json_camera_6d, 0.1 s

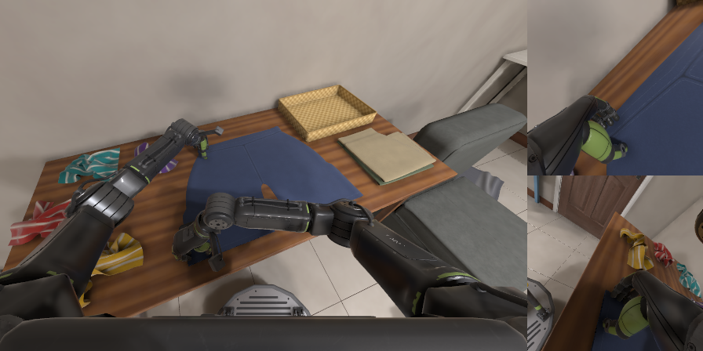R -194 229 551, 0 62 78, -98 17 -13, 39, tips 14 17 124, 21 71 125, 4 72 125, -12 71 122, -27 73 109. L -248 -103 809, 0 60 80, 18 79 -59, 40, tips 15 -17 124, 21 -74 125, 4 -72 125, -12 -71 122, -27 -72 109. Base. Head 0 52. Camera 1351, 0 -62 -79
{"right": {"position": [-0.194, 0.229, 0.551], "rotation": [0.210, 0.765, -0.609, -0.978, 0.166, -0.128], "gripper": 0.039, "thumb": [0.014, 0.017, 0.124], "index": [0.021, 0.071, 0.125], "middle": [0.004, 0.072, 0.125], "ring": [-0.012, 0.071, 0.122], "little": [-0.027, 0.073, 0.109]}, "left": {"position": [-0.248, -0.103, 0.809], "rotation": [0.984, -0.143, 0.106, 0.178, 0.787, -0.591], "gripper": 0.040, "thumb": [0.015, -0.017, 0.124], "index": [0.021, -0.074, 0.125], "middle": [0.004, -0.072, 0.125], "ring": [-0.012, -0.071, 0.122], "little": [-0.027, -0.072, 0.109]}, "base": [0.000, 0.000, 0.000], "head": [0.000, 0.906]}

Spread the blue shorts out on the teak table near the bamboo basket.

{"right": {"position": [-0.194, 0.230, 0.554], "rotation": [0.209, 0.763, -0.611, -0.978, 0.164, -0.130], "gripper": 0.021, "thumb": [0.015, 0.022, 0.124], "index": [0.021, 0.066, 0.125], "middle": [0.004, 0.068, 0.125], "ring": [-0.012, 0.066, 0.122], "little": [-0.027, 0.068, 0.109]}, "left": {"position": [-0.249, -0.099, 0.812], "rotation": [0.984, -0.143, 0.108, 0.179, 0.784, -0.595], "gripper": 0.035, "thumb": [0.016, -0.017, 0.124], "index": [0.021, -0.068, 0.125], "middle": [0.004, -0.067, 0.125], "ring": [-0.012, -0.066, 0.122], "little": [-0.027, -0.067, 0.109]}, "base": [0.000, 0.000, 0.000], "head": [0.002, 0.905]}
